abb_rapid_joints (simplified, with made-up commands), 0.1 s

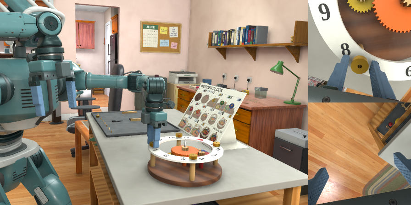R joints 140 51 -110 119 -60 91 -117, 363 -199 283, 12 0 -99, 0 100 0, 110. L joints 89 29 -86 86 -91 94 106, 510 123 110, 0 0 -100, 76 -65 0, 35. Torso joints 326. Base. Camera 845 -752 424, -35 92 -17, 93 36 3
T_ROB_R: MoveAbsJ [140.3,51.3,-110.1,118.7,-60.2,90.7,-117.1], v10, fine, tool0;
T_ROB_R: g_MoveTo 110.0;
T_ROB_L: MoveAbsJ [89.1,29.2,-85.6,86.1,-91.1,94.1,106.3], v10, fine, tool0;
T_ROB_L: g_MoveTo 35.1;
Set_torso [325.5];
Set_base [0.0,0.0,0.0];

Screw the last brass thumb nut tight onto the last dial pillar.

T_ROB_L: MoveAbsJ [89.1,29.2,-85.5,86.1,-91.1,94.1,111.8], v10, fine, tool0;
T_ROB_L: g_MoveTo 0.1;
Set_base [0.1,-0.1,0.0];
